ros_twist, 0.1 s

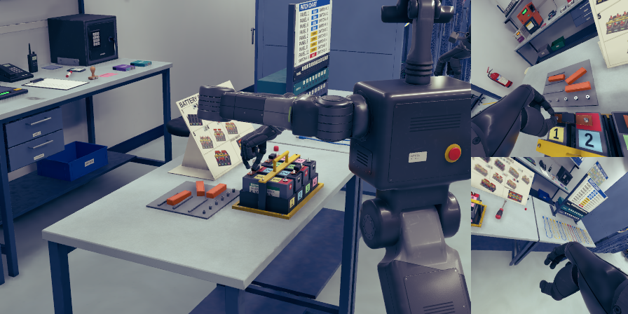R 369 -370 353, 1 0 -100, 99 17 1, 32, tips 15 24 124, 24 71 126, 6 70 125, -10 40 66, -22 39 60. L 408 289 131, 2 7 -100, -25 -97 -7, 0, tips 16 -38 124, 17 -57 125, 7 -45 63, -10 -43 56, -22 -41 51. Base. Camera -1399 940 792, 90 -30 -31, -31 -95 0

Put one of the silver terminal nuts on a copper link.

right_twist: {linear: {x: 0.000, y: 0.000, z: 0.000}, angular: {x: 0.00, y: 0.00, z: 0.00}}
right_gripper: {position: 0.032}
right_thumb: {thumb_x: 0.000, thumb_y: 0.000, thumb_z: 0.000}
right_index: {index_x: 0.000, index_y: 0.000, index_z: 0.000}
right_middle: {middle_x: 0.000, middle_y: 0.000, middle_z: 0.000}
right_ring: {ring_x: 0.000, ring_y: 0.000, ring_z: 0.000}
right_little: {little_x: 0.000, little_y: 0.000, little_z: 0.000}
left_twist: {linear: {x: -0.001, y: 0.002, z: -0.033}, angular: {x: 0.00, y: 0.00, z: 0.00}}
left_gripper: {position: 0.000}
left_thumb: {thumb_x: 0.000, thumb_y: 0.000, thumb_z: 0.000}
left_index: {index_x: 0.000, index_y: 0.000, index_z: 0.000}
left_middle: {middle_x: 0.000, middle_y: 0.000, middle_z: 0.000}
left_ring: {ring_x: 0.000, ring_y: 0.000, ring_z: 0.000}
left_little: {little_x: 0.000, little_y: 0.000, little_z: 0.000}
cmd_vel: {linear: {x: 0.000, y: 0.000}, angular: {z: 0.00}}
